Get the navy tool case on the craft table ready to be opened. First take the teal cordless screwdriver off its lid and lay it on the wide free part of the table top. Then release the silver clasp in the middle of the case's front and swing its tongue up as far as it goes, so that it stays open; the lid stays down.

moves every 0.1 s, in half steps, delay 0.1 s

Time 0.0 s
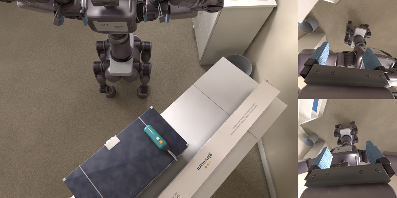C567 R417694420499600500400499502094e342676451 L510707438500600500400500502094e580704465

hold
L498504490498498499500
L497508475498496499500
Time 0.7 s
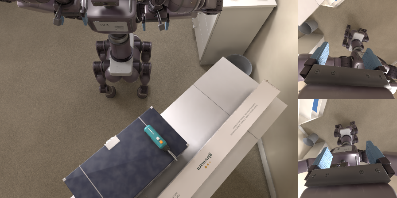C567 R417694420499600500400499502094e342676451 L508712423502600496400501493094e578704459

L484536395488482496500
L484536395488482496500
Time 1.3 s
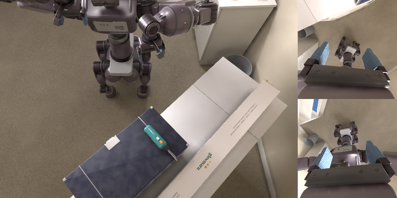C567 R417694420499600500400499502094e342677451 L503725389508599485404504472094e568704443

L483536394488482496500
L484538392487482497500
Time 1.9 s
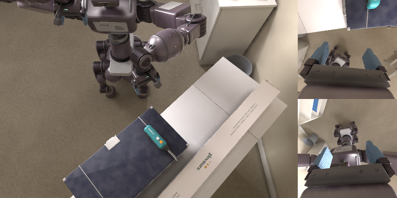C567 R417694420499600500400499502094e342676451 L498738351518595475413504451094e552707425

L486536393487482497500
L487538392487482497500
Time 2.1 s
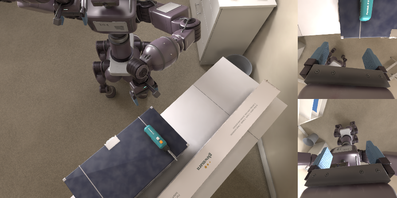C567 R417694420499600500400499502094e342676451 L497742340521594472416502445094e546710419

L486534399488482496500
L485530411488484496500
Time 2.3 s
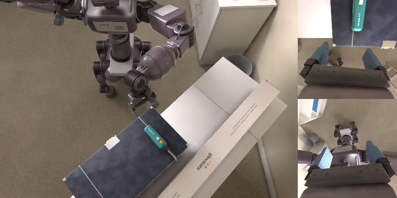C567 R417694420499600500400499502094e342676451 L496745332524593471419502441094e538713414

L490522430491488498500
L494516449493492499500
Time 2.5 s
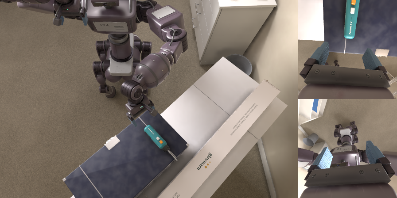C567 R417694420499600500400499502094e342676451 L494748323526591469423501436094e531716410

L497508472
L497504488498498499500
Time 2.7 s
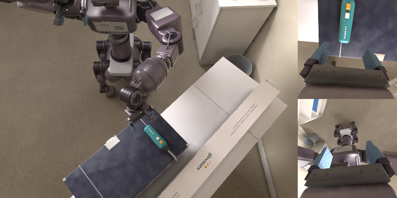C567 R417694420499600500400499502094e342676451 L494749320527591468424500436094e528717408

hold
hold
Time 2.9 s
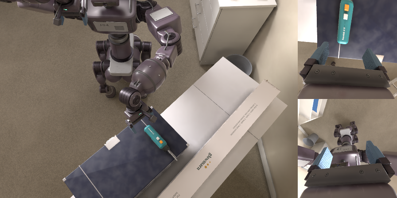C567 R417694420499600500400499502094e342676451 L494749320527591468424500435094e527717408

L501500498499500502482
L508504493
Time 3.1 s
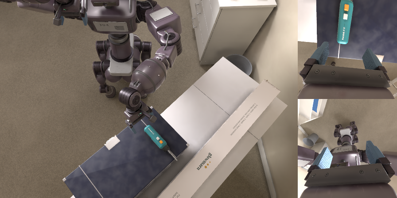C567 R417694420499600500400499502094e342676451 L494749320527591468424500435094e527717408

L518510487498498499500
L534522476
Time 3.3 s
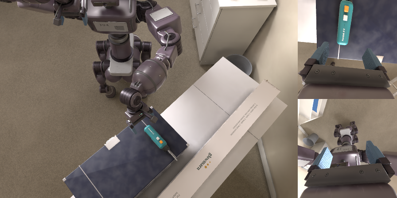C567 R417694420499600500400499502094e342676451 L496750318527591468424500435079e527718408

L545530469500498500500
L544534471499496502500
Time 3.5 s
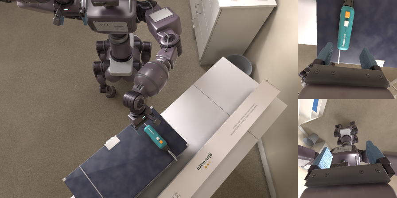C567 R417694420499600500400499502094e342676451 L501753315528591468425500434076e527720407

L533536475
L525538479
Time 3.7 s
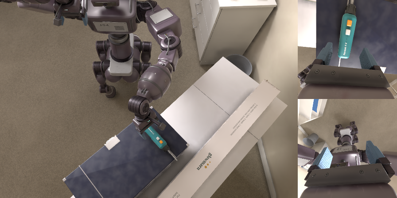C567 R417694420499600500400499502094e342677451 L505757312528591468426499433076e528723406

L519540482
L513536487
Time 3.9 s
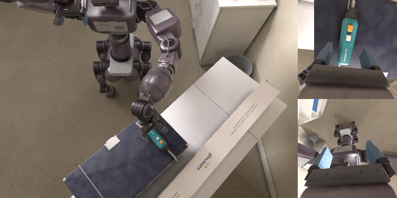C567 R417694420499600500400499502094e342676451 L507763310528591468426499433076e527725405

L508526491
L501512496
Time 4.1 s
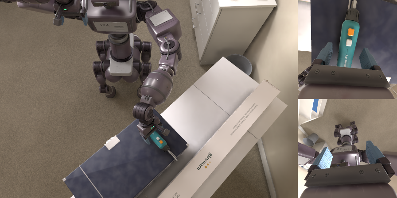C567 R417694420499600500400499502094e342677451 L508765309528591468426499433076e527727405

hold
L500500500
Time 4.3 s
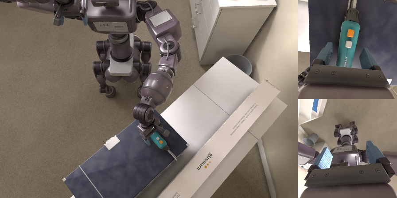C567 R417694420499600500400499502094e342676451 L508765309528590468426499433076e527727405

L500502500500500500460
L500502500500500500460
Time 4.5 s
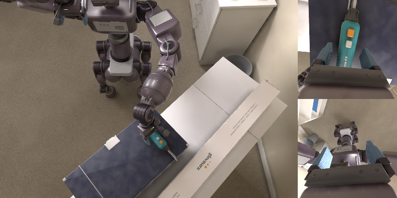C567 R417694420499600500400499502094e342676451 L508765309528590468426499433076e527727405

L500500500500500500460
L500498500500500500460
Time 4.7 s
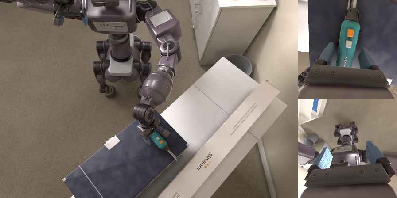C567 R417694420499600500400499502094e342677451 L508765309528590468426499433055e527727405

L500498500500500500460
L500500500500500500460
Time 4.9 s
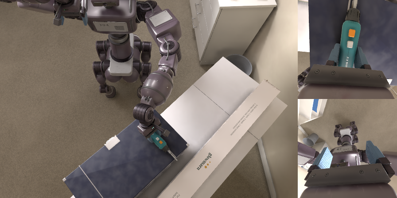C567 R417694420499600500400499502094e342676451 L508765309528590468426499433040e527727405

hold
hold
hold
